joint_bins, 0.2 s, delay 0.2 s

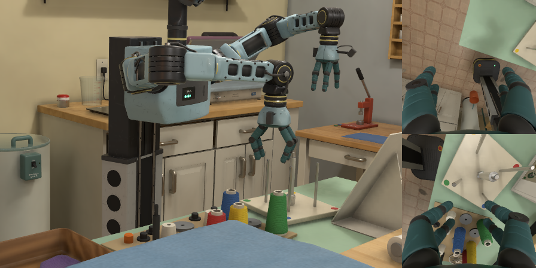R joints 105 45 -102 105 99 -85 52, 465 -164 167, 1 0 -100, 99 11 1, 54, tips 19 -35 131, 19 35 131, -19 35 131, -19 -35 131. L joints 142 57 -124 99 117 -98 126, 448 300 315, 0 0 -100, 0 -100 0, 112, tips 19 66 131, 19 -66 131, -19 -66 131, -19 66 131. Torso joints 710. Base. Camera 1075 -1655 524, -48 86 -19, 87 49 3

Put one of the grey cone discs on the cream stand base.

122 158 126 143 118 129 45 123 128 128 128 128 128 128 128 128 128 128 128 128 128 128 128 128 128 128 128 255 128 128 128 128 128 128 128 128 128 128 128 128 128 128 128 128
